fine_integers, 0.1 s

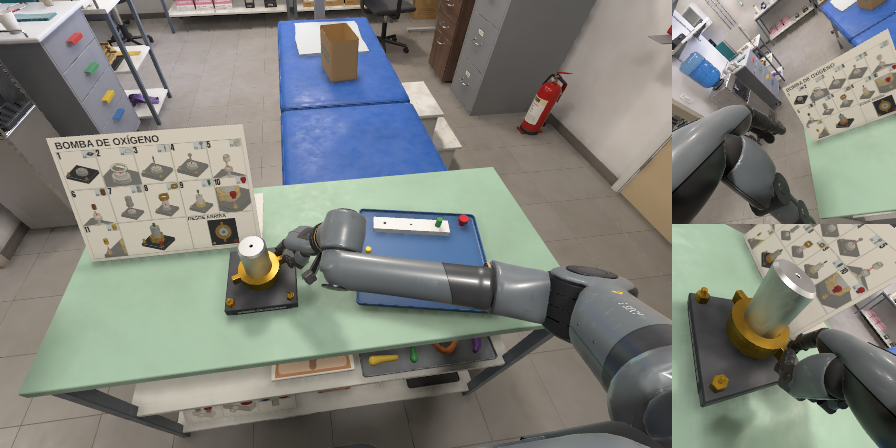R 526 13 55, 0 0 -100, 74 67 0, 0, tips 36 77 95, 30 110 121, 6 40 65, -13 38 59. L 359 422 455, -1 0 -100, -95 -30 1, 96, tips 17 13 122, 29 -106 123, 6 -107 125, -18 -107 121. Base. Head -8 50. Camera 127 -10 678, 63 -9 -77, -14 -99 0
52620,1286,5480,-12744,-28715,-57,0,3565,7732,9489,2957,11047,12064,560,3990,6505,-1301,3752,5937,35931,42217,45526,25291,-18539,-97,9600,1686,1266,12195,2906,-10599,12348,560,-10691,12459,-1799,-10702,12099,0,0,0,-1376,8787

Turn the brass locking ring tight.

49983,583,5406,-13881,-28227,-58,0,3582,7720,9511,2958,10992,12111,560,4027,6585,-1276,3757,5929,35834,42192,45541,25298,-18542,-90,9600,1683,1263,12196,2906,-10598,12349,560,-10690,12459,-1799,-10702,12099,2,-2,-4,-1363,8783
